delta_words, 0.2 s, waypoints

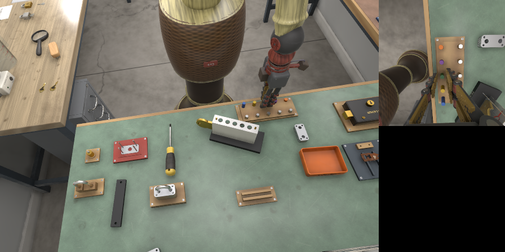R 218 712 499, 0 100 1, 12 1 -99, 24. Base. Camera 753, -8 87 49, 100 9 0

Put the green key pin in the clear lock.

R near 1 tipaway 0 close 24 B500500500
